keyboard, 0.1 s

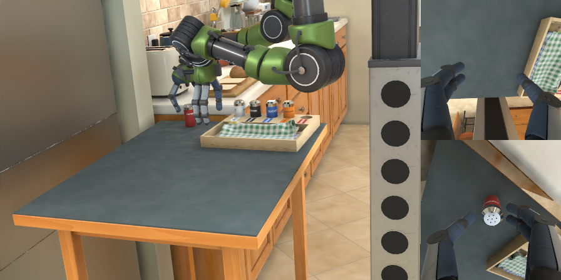R -120 452 1913, 0 100 0, 95 0 33, 54, tips 0 -36 145, 12 35 147, -12 35 146. L -30 363 1451, 3 100 8, 41 -8 91, 92, tips 0 55 146, 12 -53 147, -12 -54 147. Base. Camera 525, -3 29 96, 100 9 0

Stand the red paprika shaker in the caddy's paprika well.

R> f1
